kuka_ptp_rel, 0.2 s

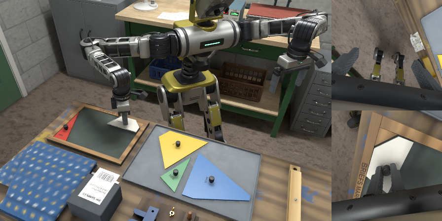R joints 99 121 -100 135 -95 92 -64, 200 -436 901, -1 0 -100, 98 -21 -1, 16. L joints 113 29 -90 87 -70 102 -119, 452 113 1091, 0 0 -100, 0 -100 0, 110. Torso joints 373. Base. Camera 1020 -606 1627, -71 31 -63, 39 92 1

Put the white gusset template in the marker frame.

R: PTP_REL {A1 -0.74, A2 0.02, A3 -1.55, A4 0.09, A5 -1.27, A6 -1.80, A7 0.17}
R: GRIP(8.1)
